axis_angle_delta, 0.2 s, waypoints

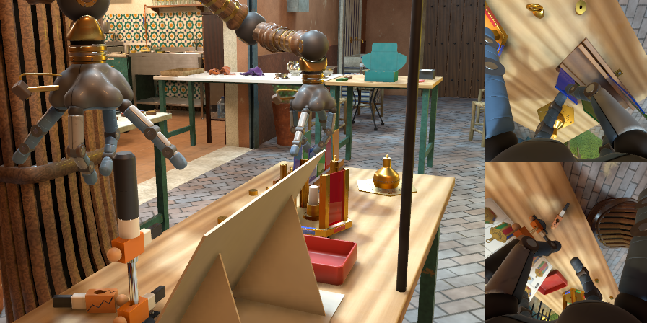R 416 -427 238, 0 0 -100, -25 97 0, 35, tips 0 -27 179, 146 0 157, 0 27 179, -146 0 158. L 543 322 131, 0 0 -100, -100 0 0, 3, tips 0 12 179, 146 0 158, 0 -11 179, -146 0 158. Base. Camera 1033 -1124 474, -43 87 -24, 90 44 -2

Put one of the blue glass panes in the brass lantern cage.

right position: 0.0 0.0 0.0; gripper: 3.4; thumb: 0.0 0.0 0.0; index: 0.0 0.0 0.0; middle: 0.0 -0.1 -0.1; ring: 0.0 0.0 0.0
left position: 0.0 0.0 0.0; rotation: 0.06 0.11 0.99 0.5; gripper: 0.0; thumb: 0.0 -0.5 0.0; index: 0.0 0.0 0.0; middle: 0.0 0.6 -0.1; ring: 0.0 0.0 0.0
base: 0.0 0.0 0.0
